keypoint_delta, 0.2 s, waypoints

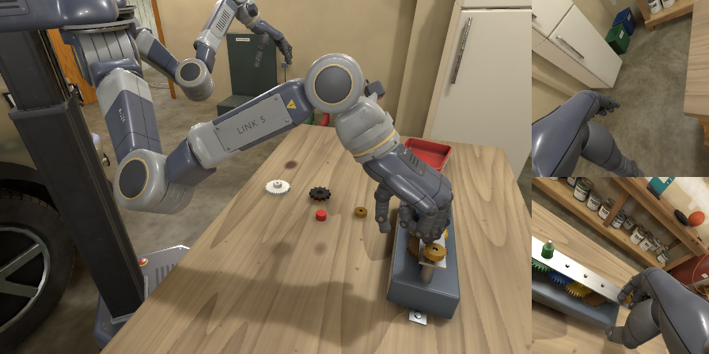R 187 315 338, 2 100 -1, 88 -2 -48, 26, tips 15 17 124, 16 74 125, 7 43 74, -10 40 66, -21 39 59. L 13 243 1110, 0 100 0, -95 0 -32, 96, tips 15 12 123, 21 -106 124, 4 -106 125, -13 -107 122, -28 -104 102. Base. Camera 429, -3 53 85, 100 5 0

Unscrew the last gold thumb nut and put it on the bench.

R487501483504500498496500502t500500500i500501500m499500500r500500500l500500498 L500500498500499501500499501 B500500500
